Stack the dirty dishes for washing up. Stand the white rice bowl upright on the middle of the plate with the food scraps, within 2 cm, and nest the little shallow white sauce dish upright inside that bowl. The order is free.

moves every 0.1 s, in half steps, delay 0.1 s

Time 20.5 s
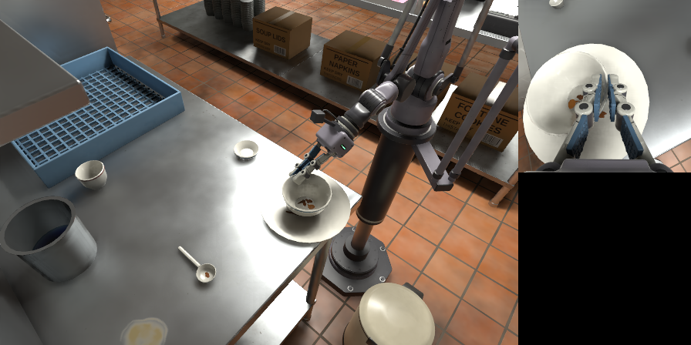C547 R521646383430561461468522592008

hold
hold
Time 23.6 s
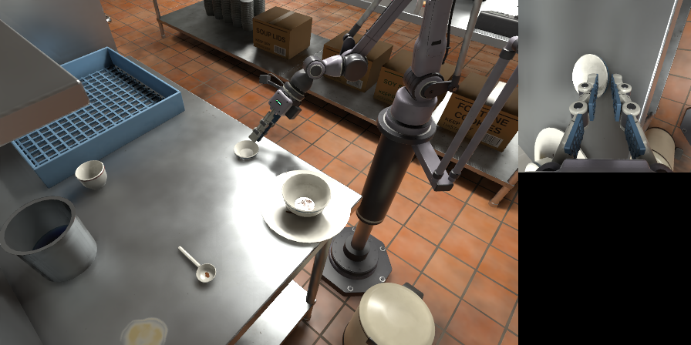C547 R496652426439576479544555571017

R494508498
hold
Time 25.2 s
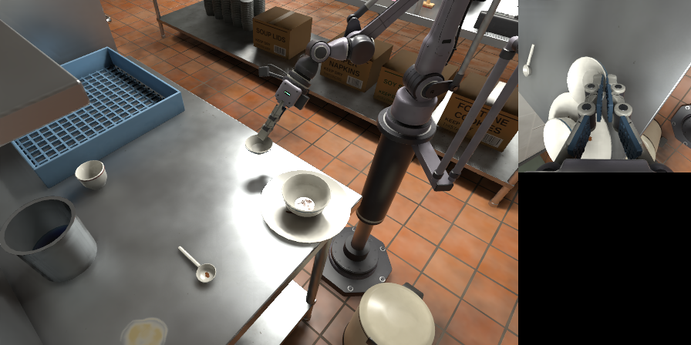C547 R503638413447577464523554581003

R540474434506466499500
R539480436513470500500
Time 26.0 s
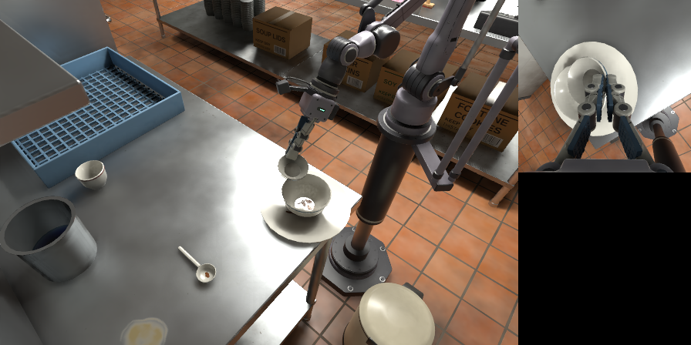C547 R519631387461586468487529595003

R530508453523480503500
R524512460519484502500
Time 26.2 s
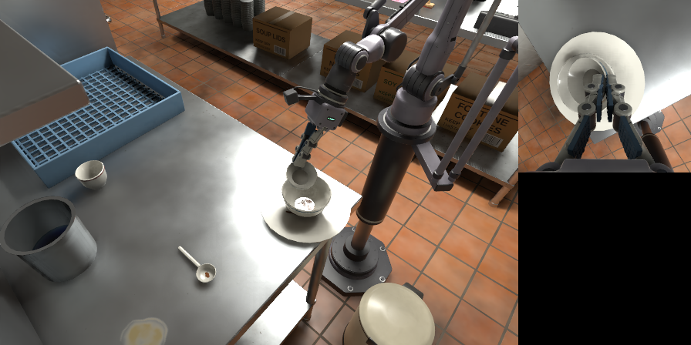C547 R522631381462589473478519596003

R516508477512490502500
hold
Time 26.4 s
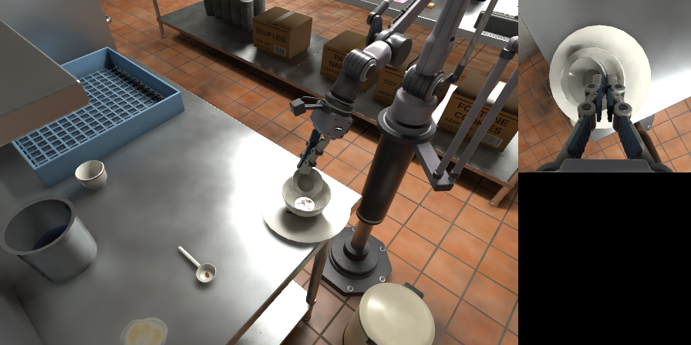C547 R524632378463590477473513595003

hold
hold
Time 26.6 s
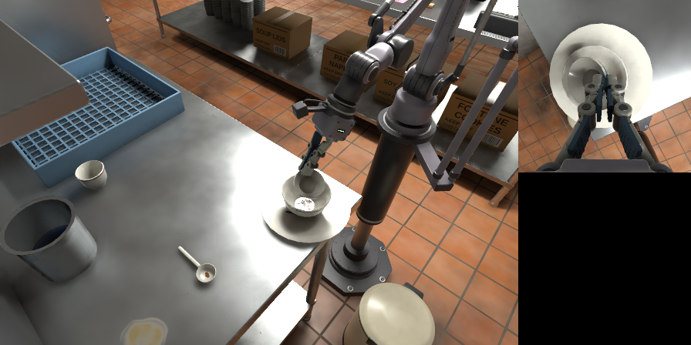C547 R525632377462590478472512595003

R498526499501500498500
R497550497
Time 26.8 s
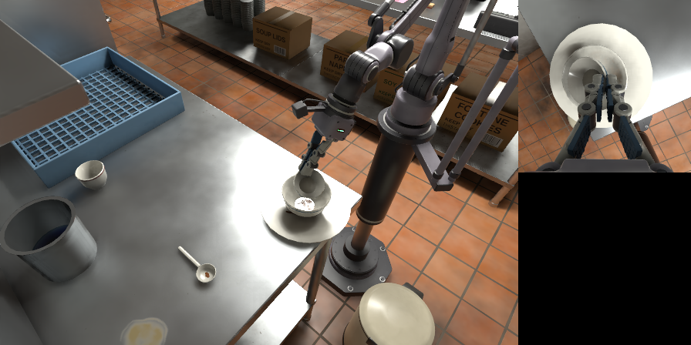C547 R525633377463590478472512595003

R498554499
R500546500
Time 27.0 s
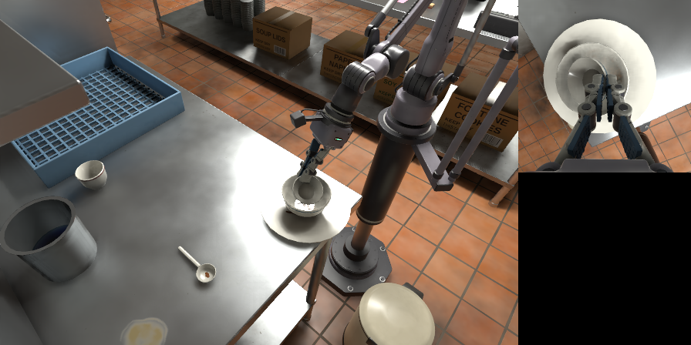C547 R524639377463590478472512595003

R500536500
R500524500
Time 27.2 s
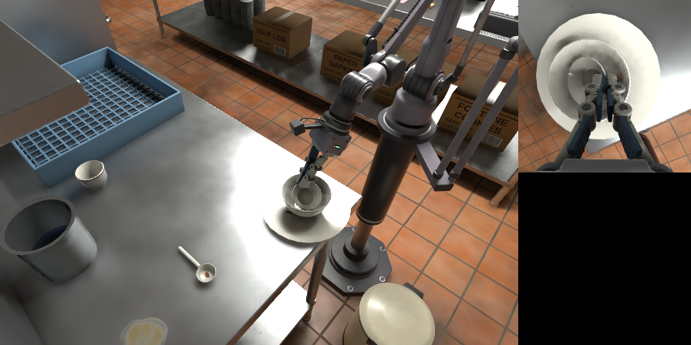C547 R524644377463590478472512595003

R500512500
hold
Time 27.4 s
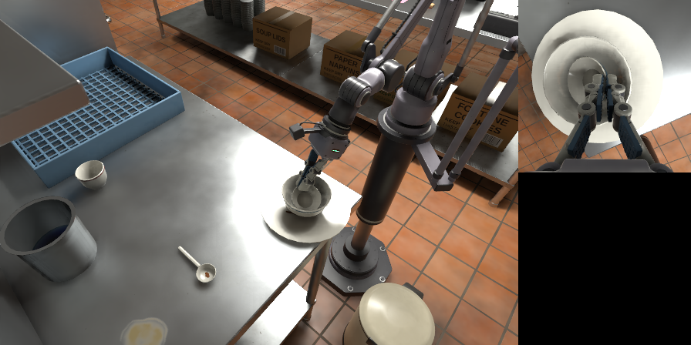C547 R524646377463590478472512595003

hold
hold
R500500500502500501510
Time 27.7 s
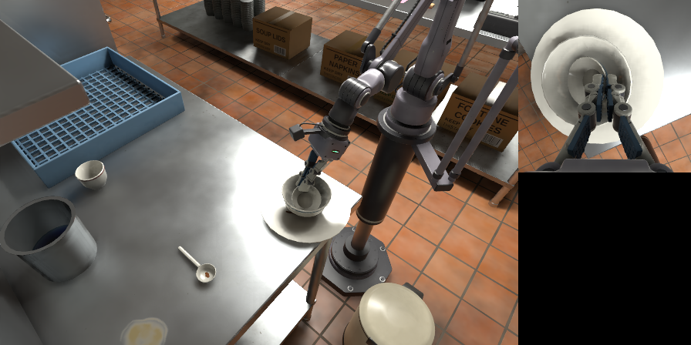C547 R524646377463590478472512595003

R500500500502500501507
R500500500
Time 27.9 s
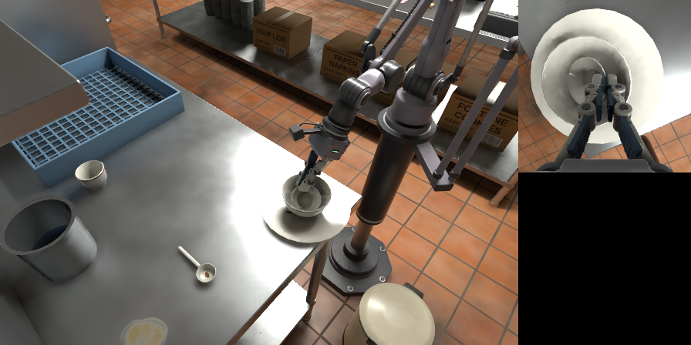C547 R524646377463590479472511595009

hold
R502496501
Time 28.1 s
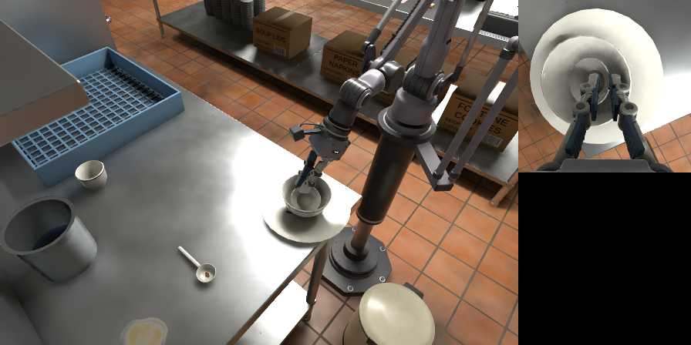C547 R524646377463590479472511595013

R504488501
R506470502
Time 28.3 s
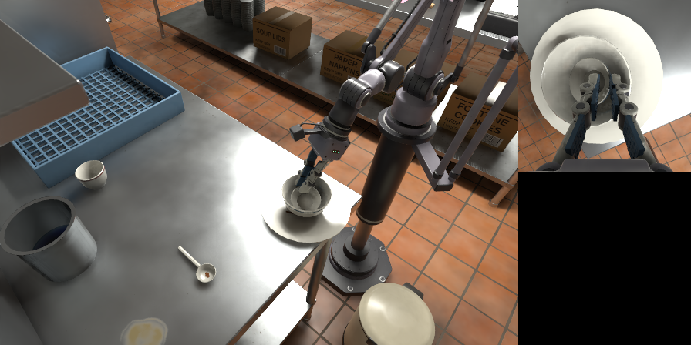C547 R524646377463590479472511595013

R506450502
R509432505495500506500
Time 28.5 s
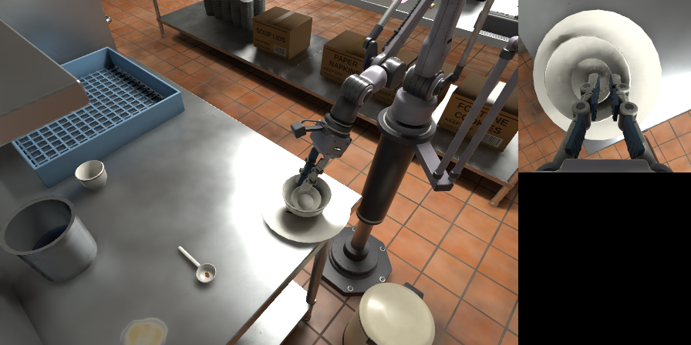C547 R525643377463590479472511595013

R517418508488500518500
R530416517485500529540
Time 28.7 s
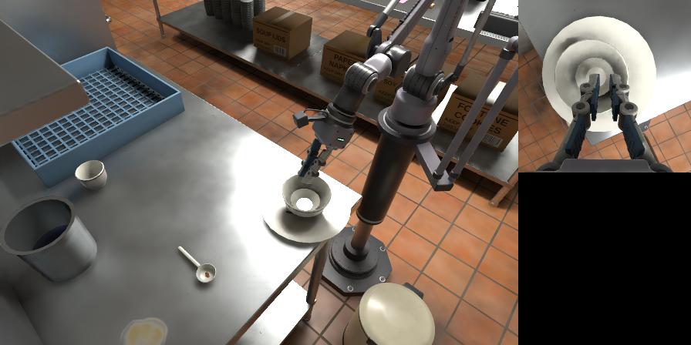C547 R526636378461589478472512595013

R544424525481500533540
R550438530481500533540
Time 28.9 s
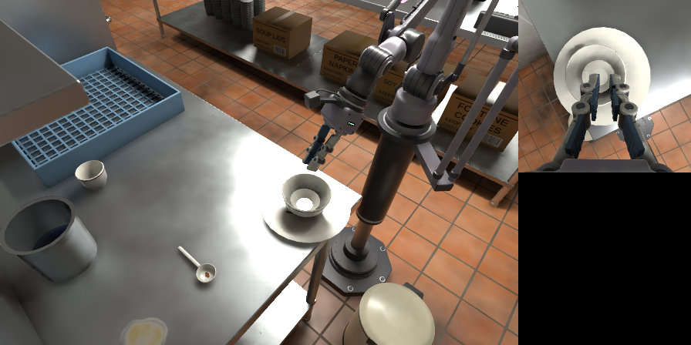C547 R529627379453584473471514595016

R552456531482498529540
R541474523488498521540
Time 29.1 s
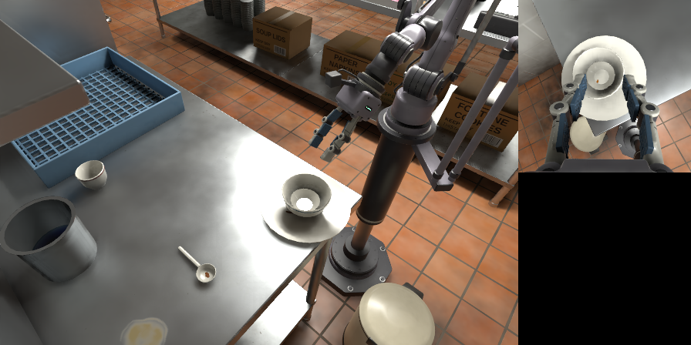C547 R534620383443576467469517594057

R520490511494500511538
hold
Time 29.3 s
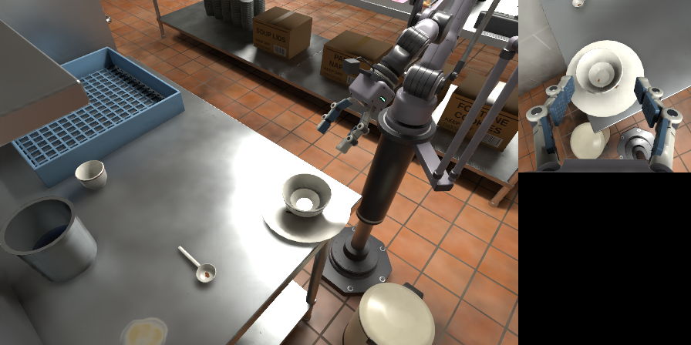C547 R539617385438569464467519592090

R500500500
hold
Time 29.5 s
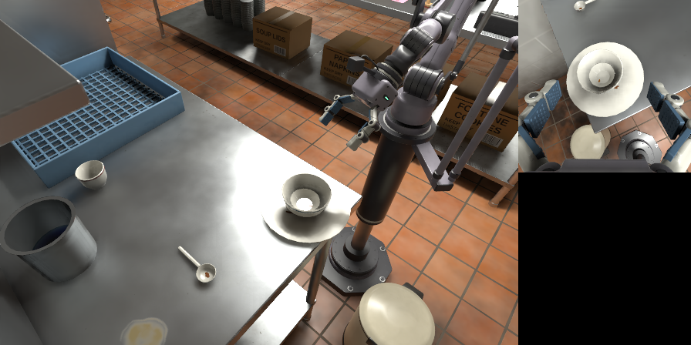C547 R539617386437568463467519592106

hold
hold
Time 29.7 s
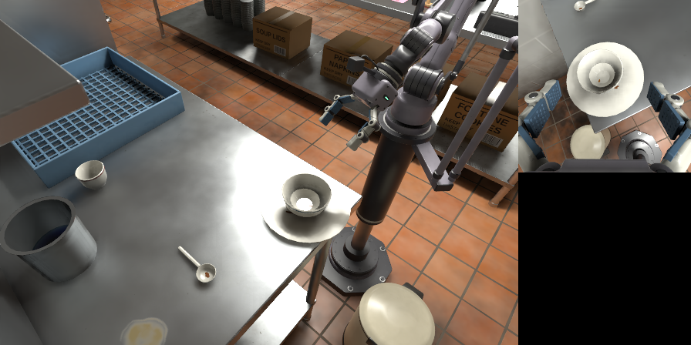C547 R539617386437568463467519592105

hold
hold
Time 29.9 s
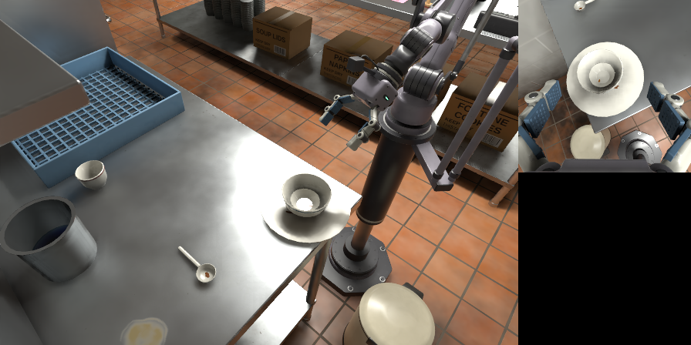C547 R539617386437568463467519592105

hold
hold
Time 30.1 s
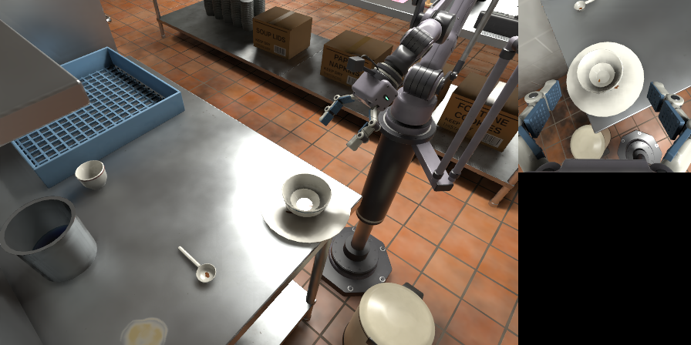C547 R539617386437568463467519592105

hold
hold
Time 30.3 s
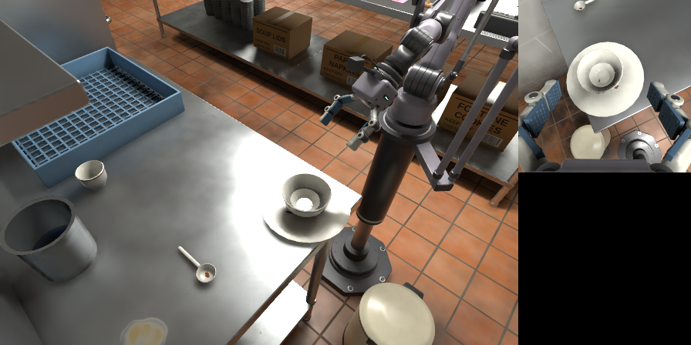C547 R539617386437568463467519592105

done
